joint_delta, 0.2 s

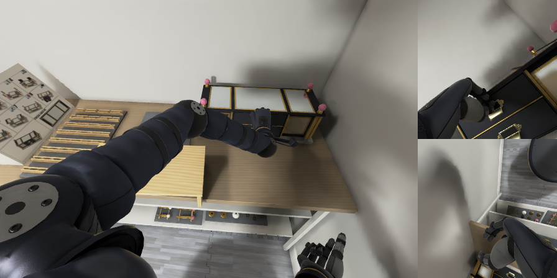R joints 4 25 -60 136 -38 -100 -124, 398 -140 176, 99 -16 3, 1 -14 -99, 30, tips 15 24 124, 24 69 125, 6 69 125, -10 40 66, -21 39 59. L joints 76 13 -122 57 2 -74 126, 771 208 142, 65 36 -67, -59 -32 -75, 0, tips 16 -41 124, 24 -50 125, 6 -47 124, -9 -41 63, -21 -40 56. Torso joints 761. Base. Head 34 46. Camera 116 44 673, 58 38 -72, 55 -83 0

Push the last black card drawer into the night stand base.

R501499501498501500499501t500500500m500500500r500500500l500500500 L498499500493500506500500t500495499i500501500m500499501r499500498l500500498 B500500500 E499500
